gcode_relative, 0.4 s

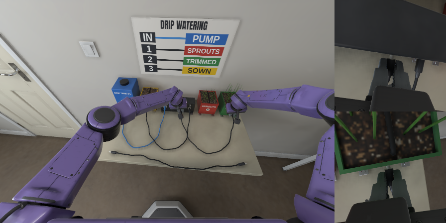R 626 -404 54, 34 -26 -90, -9 -97 24, 12. L 657 -88 53, 35 -27 -90, -9 -96 25, 13. Base. Head 0 49. Camera 126 0 643, 66 0 -75, 0 -100 0

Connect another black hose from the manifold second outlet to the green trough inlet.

T1 G91 G1 X2.2 Y-0.2 Z-0.1 A0.0 B0.0 C0.0 S0.0
T2 G91 G1 X2.7 Y-0.6 Z-0.1 A0.0 B0.0 C0.0 S0.0
